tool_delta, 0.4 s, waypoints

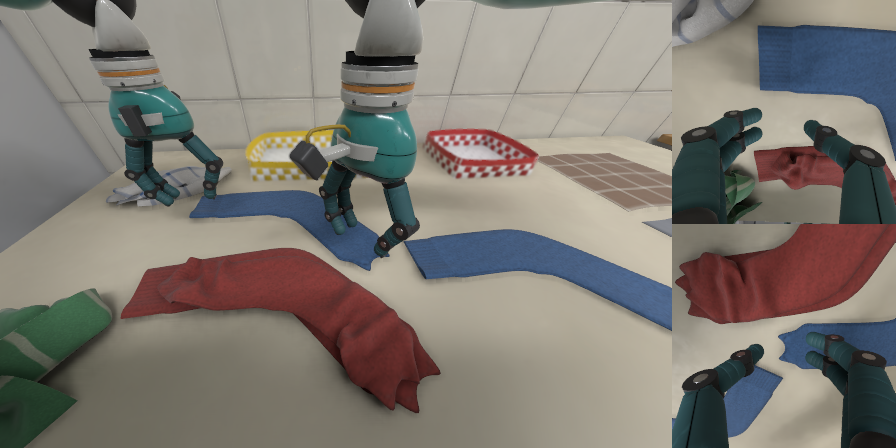R 34 192 212, 1 100 -1, -66 1 75, 45, tips 0 -31 145, 12 31 147, -12 31 146. L -237 194 313, 1 100 0, 99 -1 11, 45, tips 0 30 145, 12 -31 147, -12 -31 146. Base. Head 0 40. Camera 1049, 0 64 77, 100 0 0

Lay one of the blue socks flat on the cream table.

R478533515500500503497t500500500i500498500m500498500 L546504515500500503498t500500500i500502500m500502500 B500500500 E500500
